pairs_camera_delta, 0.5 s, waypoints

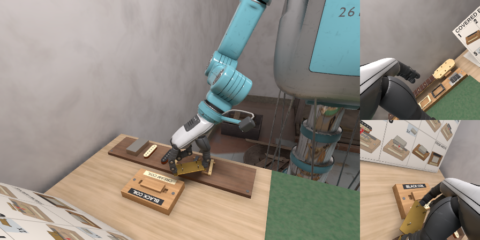R 24 117 493, 7 87 49, -98 15 -13, 42, tips 15 7 124, 15 85 125, 6 44 63. L 294 -108 146, 7 87 48, 44 -46 77, 96, tips 15 12 123, 21 -106 124, 4 -106 125. Base. Camera 414, -7 -87 -48

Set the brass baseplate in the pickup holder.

R: position x=-88 y=+18 z=-7 rotation rx=+2.2 ry=+28.7 rz=+16.5 grip=-15 thumb thumb_x=+1 thumb_y=+17 thumb_z=-1 index index_x=+1 index_y=-16 index_z=-1 middle middle_x=+0 middle_y=+0 middle_z=+0 | L: position x=+0 y=+0 z=+0 | base forward=+0 left=+0 turn_left=+0.0
